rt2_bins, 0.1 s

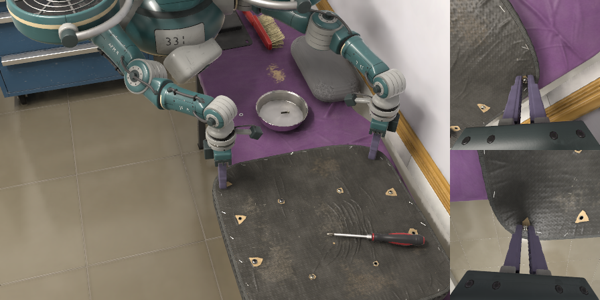R 419 33 83, 4 1 -100, 99 -15 4, 10. L 424 434 83, 4 3 -100, -81 58 -1, 10. Camera 1253 -187 1170, -64 17 -75, 25 97 1

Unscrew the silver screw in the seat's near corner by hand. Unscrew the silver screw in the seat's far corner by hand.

0 127 128 128 125 126 169 255 128 129 128 126 127 170 255
